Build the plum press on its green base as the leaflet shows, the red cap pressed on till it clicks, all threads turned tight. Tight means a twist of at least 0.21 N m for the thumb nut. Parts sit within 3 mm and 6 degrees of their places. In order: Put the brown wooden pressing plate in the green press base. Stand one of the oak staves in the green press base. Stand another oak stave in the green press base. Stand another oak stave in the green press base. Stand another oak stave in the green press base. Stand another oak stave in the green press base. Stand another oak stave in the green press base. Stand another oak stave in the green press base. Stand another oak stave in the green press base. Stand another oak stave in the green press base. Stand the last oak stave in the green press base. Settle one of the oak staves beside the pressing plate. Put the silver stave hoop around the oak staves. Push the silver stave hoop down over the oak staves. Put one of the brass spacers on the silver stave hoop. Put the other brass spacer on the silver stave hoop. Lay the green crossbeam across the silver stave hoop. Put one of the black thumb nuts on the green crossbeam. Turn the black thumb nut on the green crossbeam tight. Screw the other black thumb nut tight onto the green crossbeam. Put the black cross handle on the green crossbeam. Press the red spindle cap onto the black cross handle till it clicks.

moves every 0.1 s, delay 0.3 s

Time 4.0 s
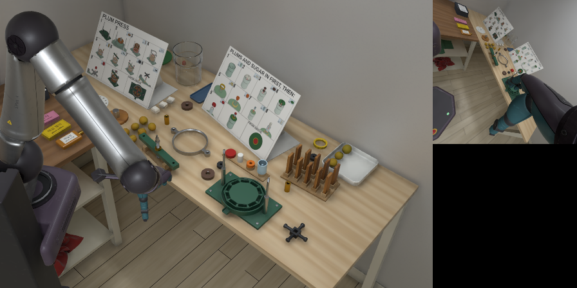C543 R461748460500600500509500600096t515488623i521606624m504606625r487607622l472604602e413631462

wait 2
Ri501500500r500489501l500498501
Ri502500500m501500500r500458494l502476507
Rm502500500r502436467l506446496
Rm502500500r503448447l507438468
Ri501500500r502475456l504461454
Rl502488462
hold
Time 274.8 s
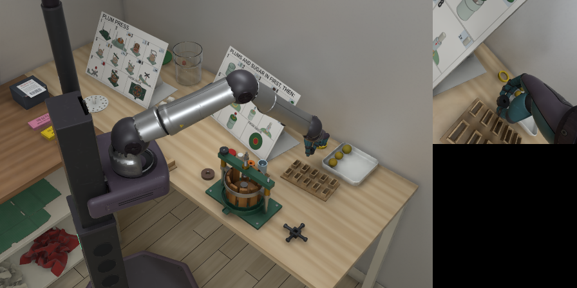C543 R590823585501600500544500590024t515527624i524565625m506566625r490541557l479541552e519712535

R459471448500483501500
R459471448500483501500
R460471448500483501500
R460471448500484501500
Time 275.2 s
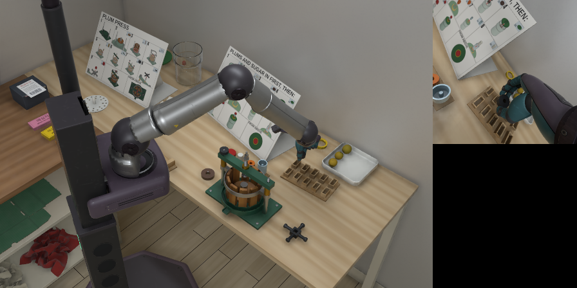C543 R578814569501600500528500596024t515527624i524565625m506566625r490543556l478542551e514700522

R460471448500484501500
R460471448500484500500
R460471448500484501500e472475480
R460471448500484501500e471476483
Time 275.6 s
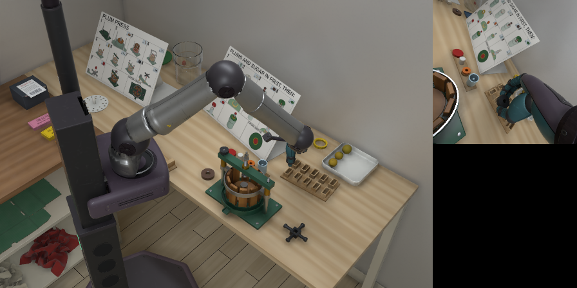C543 R566805553501600500510500599024t515527624i523565625m506566625r490543556l478542551e506690511

R460471447500483501500e471478485
R462474450500484501500
R472487463
R483501479500493501500
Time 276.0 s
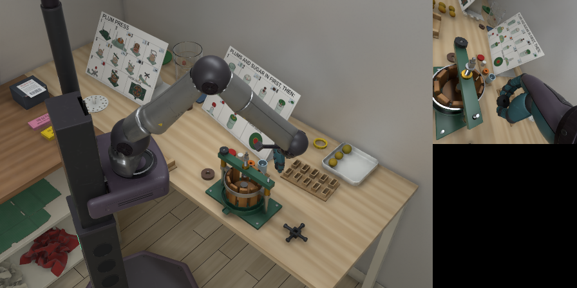C543 R555797539501600500495500600024t515527624i523565625m506566625r490543556l478542551e499684506

R492508491
hold
hold
hold
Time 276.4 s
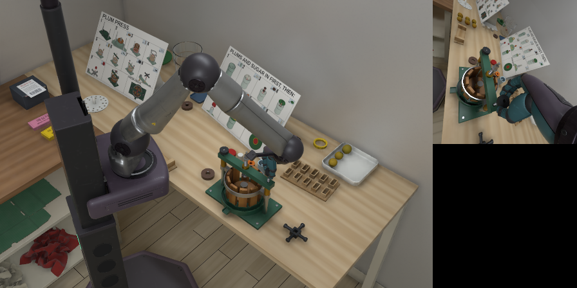C543 R547794528501600501483500599024t515527624i523565625m506566625r490543556l478542551e494680502

hold
hold
R500502500501500501500
R500505500503500501500t501520494
R500507500
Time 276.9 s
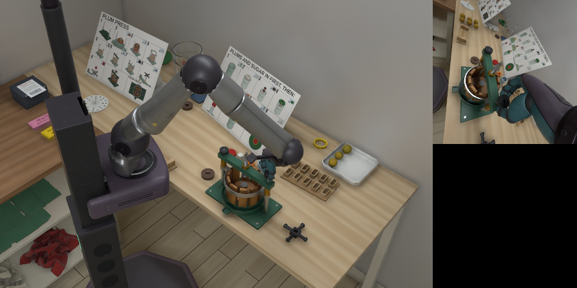C543 R547795528500600500483500598024t515527624i523565625m506566625r490543556l478542551e494680502

R500508500502500501500
R499509500
R499509500
R499508500
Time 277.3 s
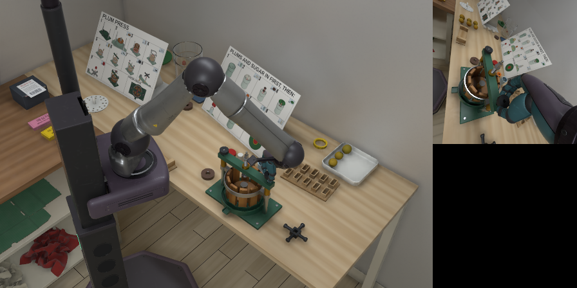C543 R547797528499600503483497598024t515527624i523565625m506566625r490543556l478542551e496682500

R499508499
hold
hold
R499501499
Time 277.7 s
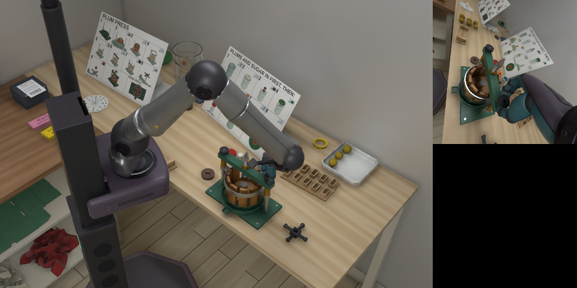C543 R547799528499600503483497598024t515527624i523565625m506566625r490543556l478542551e497684500

hold
hold
Rt501510498i499495499m500494498
Rt499500500i500499500m500499500
Rt500498500i500502500m500502500
Rt500496500i500504500m500504500
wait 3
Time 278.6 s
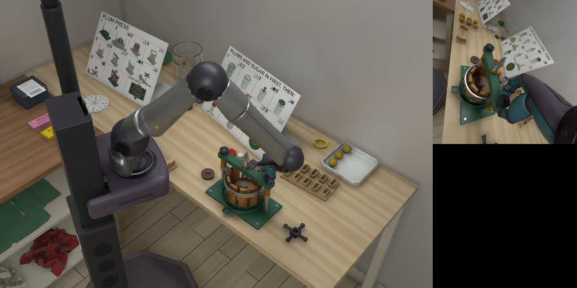C543 R547800528499600503483497598028t514526624i524567625m506568625r490543556l478542551e498684500

Rr500499502l500499501
R491498499499500499500r500498506l500498505
R476497497497500499500i500501500r500499505l500499504
R475497493496500498500r500499503l501499506
R489498488r500500502
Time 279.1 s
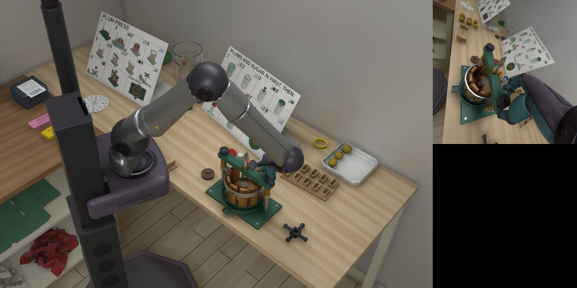C543 R547800528499600503483497598033t514523624i523570626m506571625r490542558l478541552e498684500

R512499488r500500502l501499503
R532499494r500500503l500500502
R539500504
R538500513m499492498r500500502l500500501
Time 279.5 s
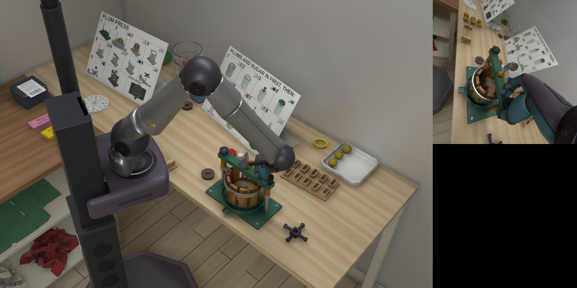C543 R542800525500600500483500598034t514523624i524571626m506573626r490541562l479539558e494681500

R524500518i499495499m499490498
R503500521i498492499m500497499r500499501
R480500517m500500501
R464499508i500499500e484484504
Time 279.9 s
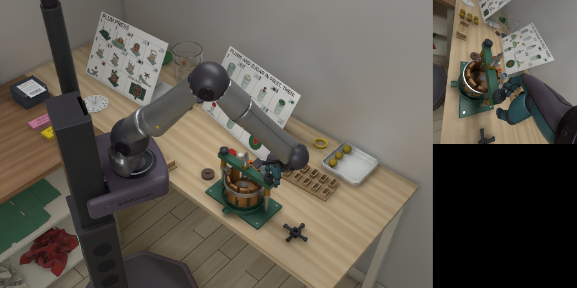C543 R553800528500600499483501598034t514523624i524573626m506570625r490541565l478539559e500685501

R459499496i501501500m500501500r500500501
R461499486t504502500
R475500481t507507500i500501500
R497500478t504505500
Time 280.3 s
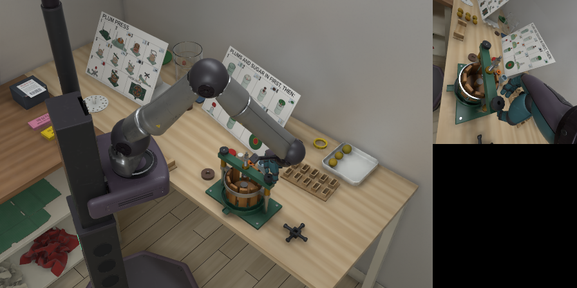C543 R546800531501600499483501598039t509517624i524570625m506570626r490540566l478539559e496682502

R518500482t501501500
R534500492
R540499503m500499500
R539500513t499500500m499493499
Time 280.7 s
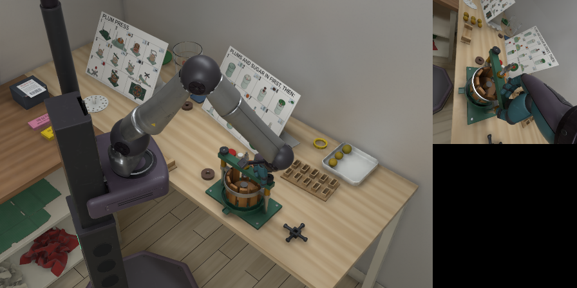C543 R542800525500600500483500598033t516523624i524571625m506572625r490540566l478539559e494681500

R524500518m499491499
R502500520i499493499m500497500
R480499517m500499500
R464499508i500499500m500501500
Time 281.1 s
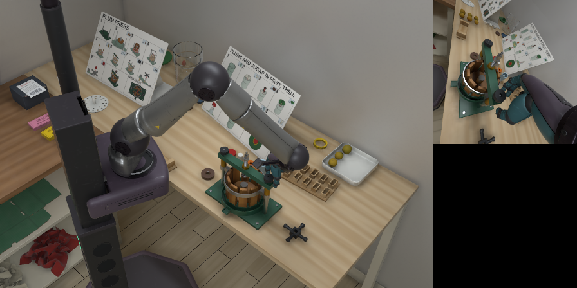C543 R553800528500600499483501598034t515523624i524572625m506571625r490540566l478539559e500685501

R459499496
R461500486t504502500i500501500m500501500e482486496
R475500481t507507500
R497500478t504506499
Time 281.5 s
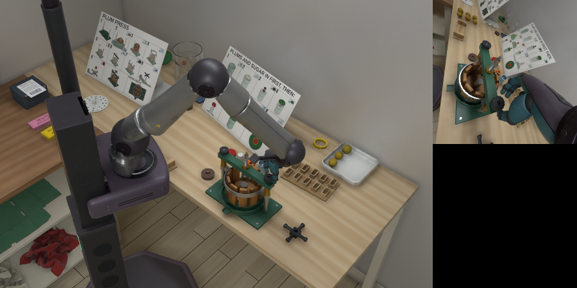C543 R546800531501600499483501598039t509517625i524570625m506570625r490540566l478539559e496682502

R518499483t501501500
R534500491
R539500503t499499500
R538500513m498493498
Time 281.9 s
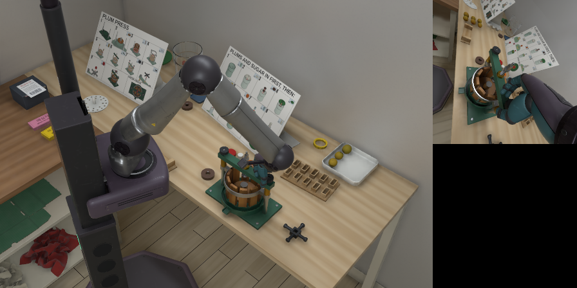C543 R542800525500600500483500598033t516524624i524571625m507572626r490540566l478539559e495681500

R524500518i499496500m499491498
R503500520i498492499m500497499
R480499517i499497500m501500500
R464499508i500499500m500501500
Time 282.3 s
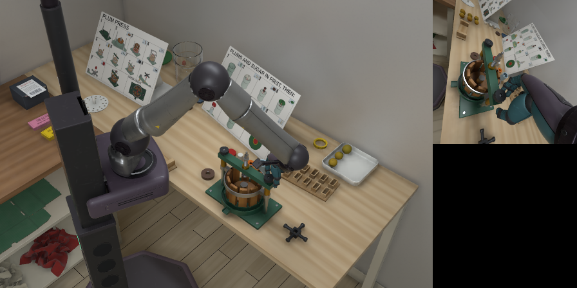C543 R553800528500600499482501598034t515523624i524573625m506571625r490540566l478539559e500685501

R459499497i500501500
R461500486t504502500
R475500481t507507500
R497499478
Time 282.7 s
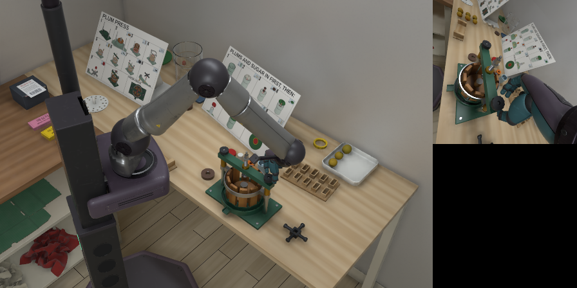C543 R546800531501600499483501599039t509517624i524570625m506570625r490540566l478539559e496682502

R518499482e510509497
R534500491t499500500e519516501
R540500503e522518506
R538500513m499492499
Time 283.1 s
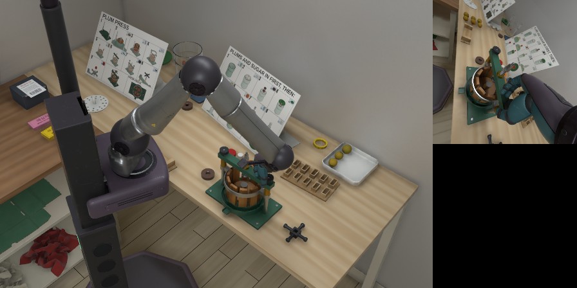C543 R542800525500600500483500598033t516523624i523571625m506572625r490540566l478539559e494681499

R524501518m499491499
R502500521i499492500m500498500
R480499517i500497500
R464499508i500499500m500502500
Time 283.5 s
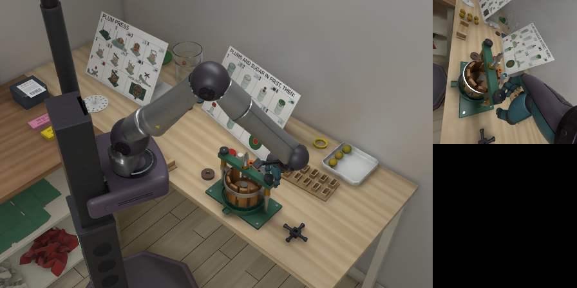C543 R553800528500600499482501598034t515523624i524573625m506570625r490540566l478539559e500686502

R459499496i500501500m500501500
R462500486t504502500
R475500481t508507500
R497500478
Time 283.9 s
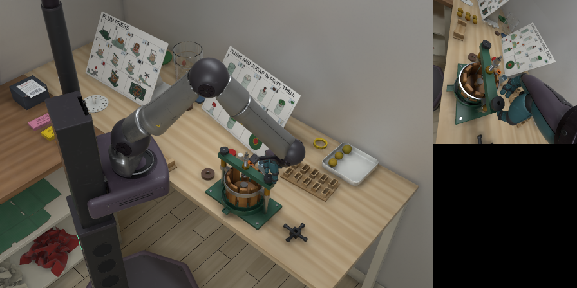C543 R546800531501600499483501599039t509517624i524570625m506571625r490540566l478539559e496682502

R518499483t501501500
R534500491t499500500
R540500503
R538500513m499493499
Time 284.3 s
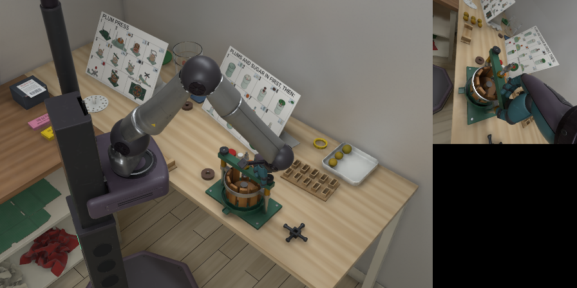C543 R542800525500600500483500598034t516523624i524571625m507572626r490540566l478539559e494681500

R524500518m499491498
R502500521i498492499m500497499
R489499518i500497500m500500499
R487499512i500499500m500501501
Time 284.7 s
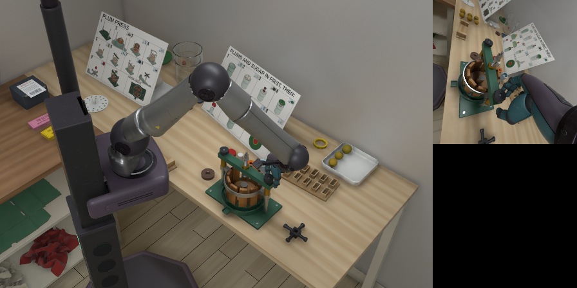C543 R553800528500600499483501598034t515523624i524573626m506571625r490540566l478539559e500686501

Ri500501500m500501501
hold
hold
Rt502502500
